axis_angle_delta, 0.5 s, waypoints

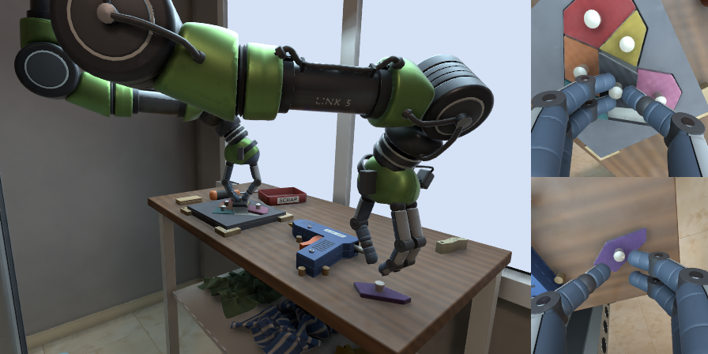R 363 -323 59, -1 -2 -100, -18 -98 2, 17, tips 0 -18 145, 12 17 146, -12 16 147. L 416 118 54, -2 2 -100, 77 -64 -2, 5, tips 0 11 145, 12 -13 147, -12 -10 146. Base. Camera -35 -546 261, 62 76 -19, 78 -63 1

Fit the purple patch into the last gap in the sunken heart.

right position: 0.0 0.1 -3.2; thumb: 0.0 -0.1 0.0; index: 0.0 0.0 0.0; middle: 0.0 -0.1 0.0
left position: 0.0 -0.1 -0.8; rotation: 0.17 0.08 0.98 3.6; gripper: 0.0; thumb: 0.0 -0.3 -0.1; index: 0.0 0.4 -0.2; middle: 0.0 0.0 0.0
base: 0.0 0.0 0.0
